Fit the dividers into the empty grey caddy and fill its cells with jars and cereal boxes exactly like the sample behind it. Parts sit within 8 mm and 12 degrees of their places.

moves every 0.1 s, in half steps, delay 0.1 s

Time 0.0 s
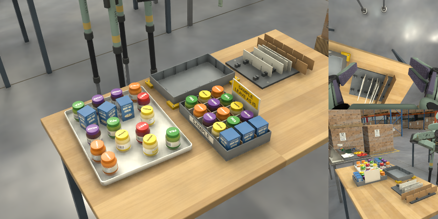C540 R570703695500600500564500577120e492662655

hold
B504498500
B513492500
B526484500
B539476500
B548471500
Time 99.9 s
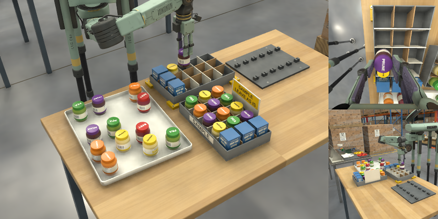C540 R514721618500600500553500415046e444668561

R499510498
R498522499
R498534501
R500538500
R500540500
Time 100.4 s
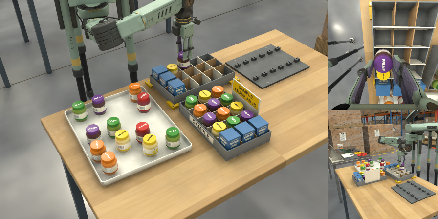C540 R514726618500600500553500415046e444669560

R500540500
R500536500
R500530500
R500516500
hold
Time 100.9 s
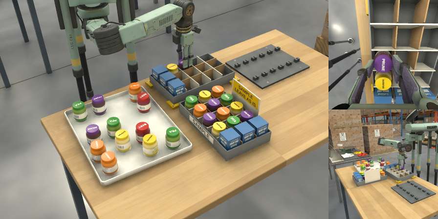C540 R514735617500600500553500415046e445673559

hold
R500502500500500500510
R500502500500500500505
hold
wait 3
R498496501
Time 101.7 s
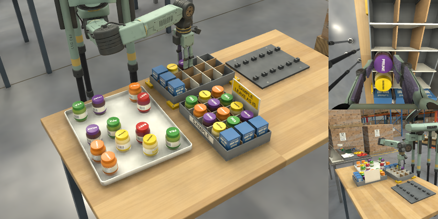C540 R514735617500600500553500415051e445674559

R495484497
R486470490
R467464473
R444468454500500500509
R428478443
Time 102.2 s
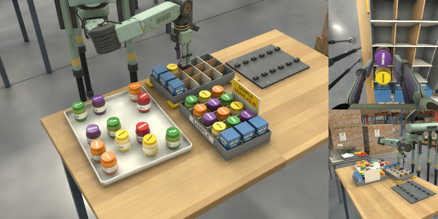C540 R511731615500600500553500415051e440672558

R421488439
R420494437
R417496435
R419494435501498502500e391530500
R417494435e391534506
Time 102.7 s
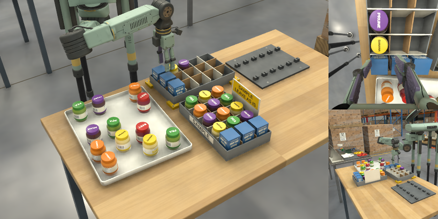C540 R491727600501600500553500415060e413675555

R420494437
R420494437e390506529
R422494438e393490541
R426494441e403492544
R439496452e424492540
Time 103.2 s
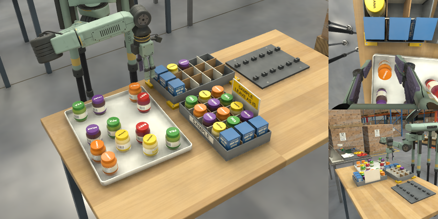C540 R471725583500600500554500416060e384680560

R458498467e448480535
R480500483e473480521
R492500494e490488509
hold
hold
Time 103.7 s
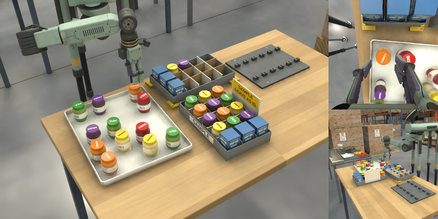C540 R461725576500600500554500416060e372677567

R502510499
R502522499
R500536500
R500542500
R500538500
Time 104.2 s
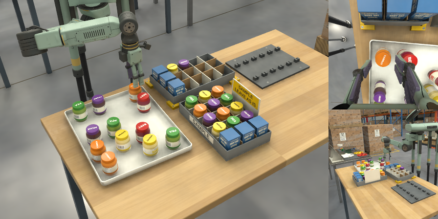C540 R461729576500600500554500416060e372679567

R500530500
R500518500
hold
hold
R500498500500500500480
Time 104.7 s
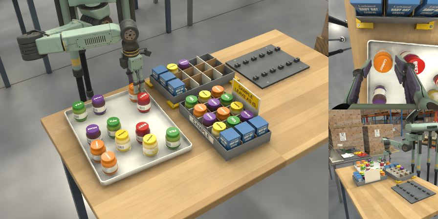C540 R461735576500600500554500416060e372681566

hold
hold
hold
hold
hold
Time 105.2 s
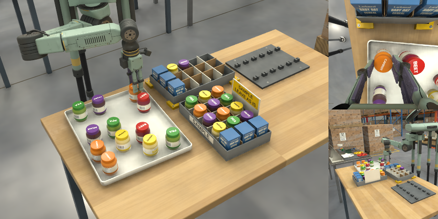C540 R461735576500600500554500416046e372681566

hold
R500500500500500500492
R500498500
R500482500
R500460500
R500430500
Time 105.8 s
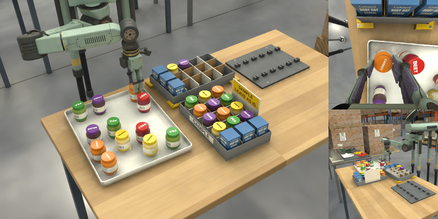C540 R461734576500600500554500416046e372681566

R505408503
R521406514500498500500
R541420531500496500500
R563450548500494500500
R576476558500492500500
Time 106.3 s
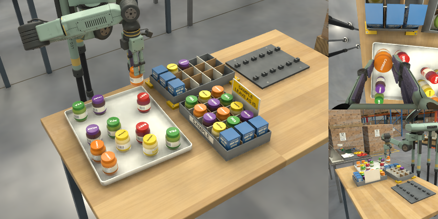C540 R465714579500600500555500416046e377670567

R587492565500488500500
R587498565500486500500e612486470
R587500565499484498500e620506468
R587500565499482498500e619502480
R587500565501480498500e617494493
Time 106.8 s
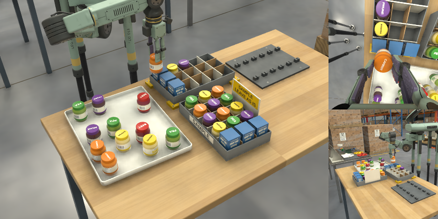C540 R486711595499600499563500423046e405663560

R587500567502480499500e626512495
R587500565500480500500e626516501
R587502565499482498500
R587500565499484498500
R583502565501488498500
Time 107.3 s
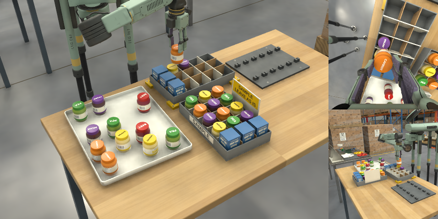C540 R509711612499600500576500435046e436664561

R578518558501490498500
R565534547499492498500
R540544529500494500500
R521542514
R505528503
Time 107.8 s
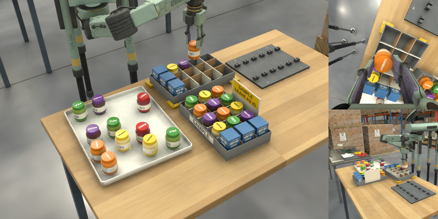C540 R526717625499600499581500441046e457664568

hold
hold
hold
R500510500
R502522499
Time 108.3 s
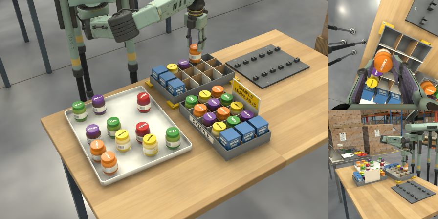C540 R527721626500600500581500442046e458666568

R502534499
R500538500
R500540500
R500540500
R500534500
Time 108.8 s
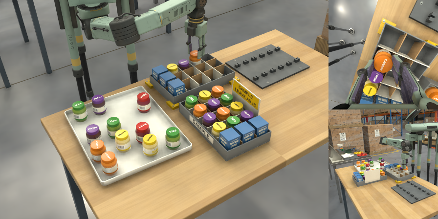C540 R527730626499600500581500442046e459669567

R498530501
R500516500
R500506500
hold
hold
R500500500
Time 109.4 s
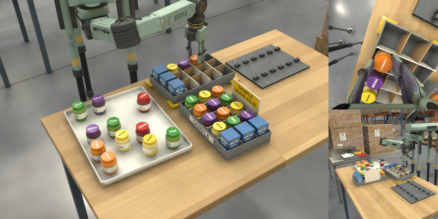C540 R527735626500600500581500442046e460672566

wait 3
R500500500500500500510
R500500500500500500505
hold
hold
R498494499
R494478495
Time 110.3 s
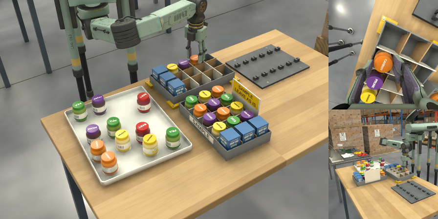C540 R527735626500600500581500442051e460672566

R481462487
R455456470
R430466455500500500509
R414482445
R407494441
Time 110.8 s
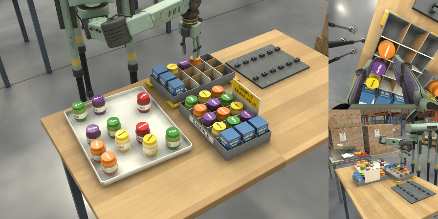C540 R519727620500600500581500442053e449669562

R406498439
R405498435
R405498437501502502500
R406500439
R406500439
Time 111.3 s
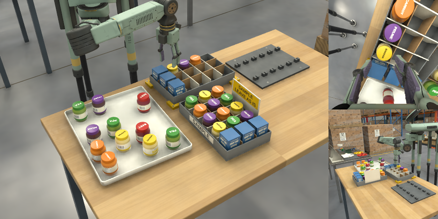C540 R495726604500600500581500441060e419672556

R404500437
R403498436
R405498437500502500500e375528534
R405500437e376508553
R404500437499502502500e378496565
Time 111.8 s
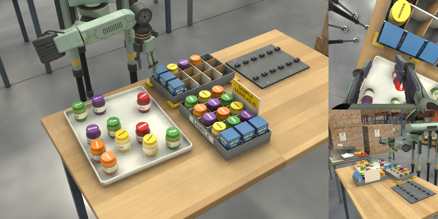C540 R471726589501600500580499440060e386680559

R406498439499502502500e391488573
R405498437e397504573
R406498439e407496581
R406500439e418502580
R404498437e430496580
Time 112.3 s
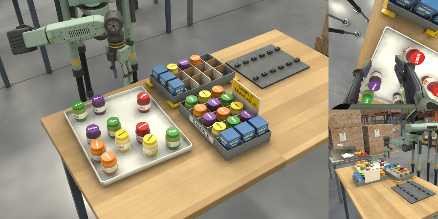C540 R447725573501600500580500439060e358680578

R405498437501502502500e442490576
R405498437e452494569
R405498437e459482571
R408498438498500501500e469484562
R414498443
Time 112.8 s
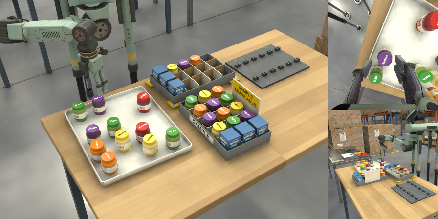C540 R423725557500600501579500439060e343679597

R435500457
R456500472
R481500487
hold
R502500499
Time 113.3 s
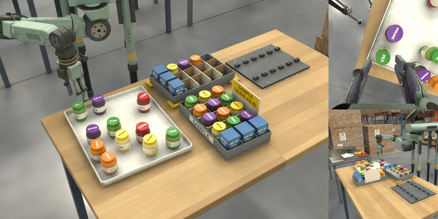C540 R408725547500600500579500439060e339680604

hold
R500504500
R501514502
R501526502
R500538500
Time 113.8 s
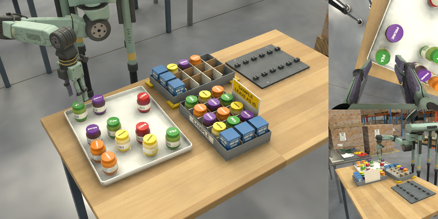C540 R408726547500600500579500439060e339680604

R500542500
R500538500
R500526500
hold
hold
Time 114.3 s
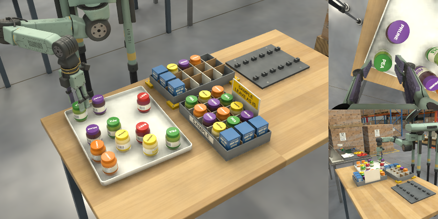C540 R408735547500600500579500439060e338684604

R500500500500500500480
hold
hold
hold
hold
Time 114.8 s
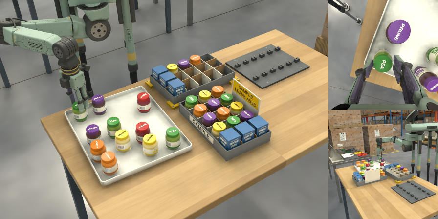C540 R408735547500600500579500439048e338685604

hold
R500498500
R500482500500500500492
R500462500
R502430501
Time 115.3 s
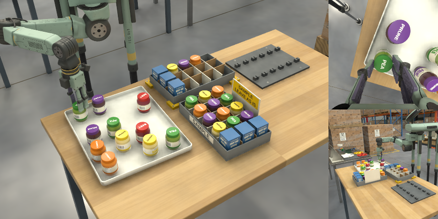C540 R408734547500600500579500439046e338684604

R508406506
R529404518
R550424533
R573456547
R588480557500502500500
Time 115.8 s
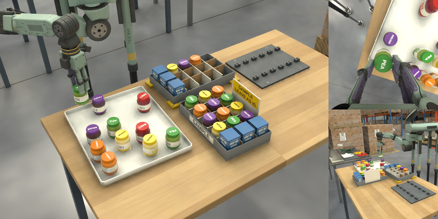C540 R413714551500600500579500439046e341673602

R596494563e536458468
R599498564e541456464
R595498563e548472452
R596498563502502499500e555490433
R598498562e565496424
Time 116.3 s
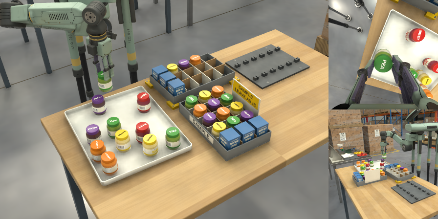C540 R436712566499600499579500438046e351663593

R598498562501502498500e576500420
R599500564501502498500e587508415
R597500564501504498500e596498425
R598498562e610498429
R596496563500502500500e618500435
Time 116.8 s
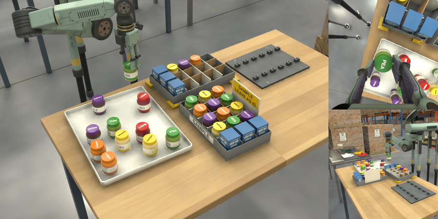C540 R461711582500600500577500436046e372662574

R596498563499502498500e626508441
R596498563499504498500e635512448
R596498563e632504466
R598498562502502499500e632496481
R598498562499502498500e633500491
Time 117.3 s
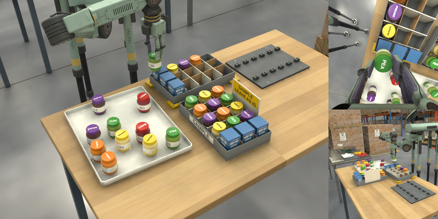C540 R485711598499600500575500434046e405663560

R596496561499504498500e626498501
R597498564e632510508
R596498561e624510516
R596498563e618502529
R595496559501502498500
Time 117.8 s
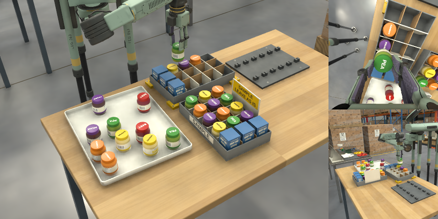C540 R510711614499600500574500433046e439664561

R596498561
R593500559499502498500
R585516553
R574534544
R551548528
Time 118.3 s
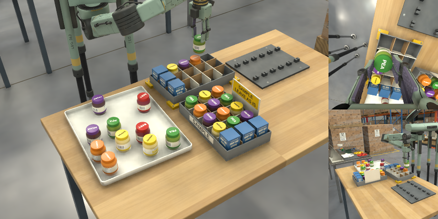C540 R533711630499600500573500432046e464662574

R525548513
R509534501
R501514498
hold
hold
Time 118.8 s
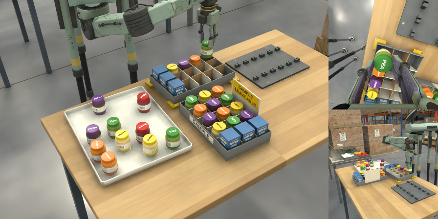C540 R540721634500600500573500432046e471666577

hold
R499510498
R498522499
R498534499
R499538498
R499540498
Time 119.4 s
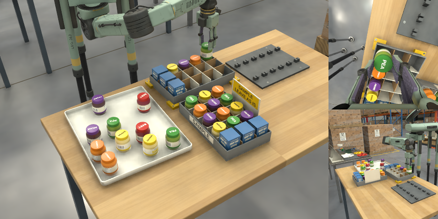C540 R540725634500600500573500432046e471667576

R500540500
R498536501
R500530500
R500516500
R500506500
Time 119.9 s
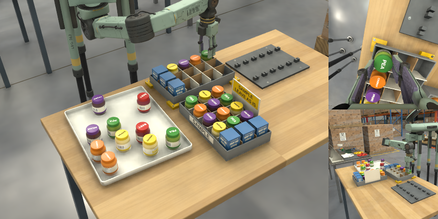C540 R540734634500600500573500432046e472672574

hold
hold
R500500500
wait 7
R500500500500500500510
R500500500500500500505
hold
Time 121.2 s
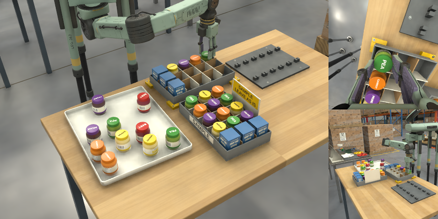C540 R540735634500600500573500432048e472672574

hold
R499496498
R494482494
R484468482
R461466455
R442474432500500500509
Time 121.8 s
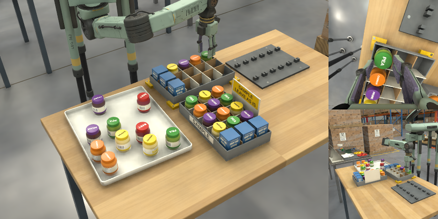C540 R539732632500600500573500432051e470670573

R428484415
R426494414
R426498414
R426498414501498502500
R424498410
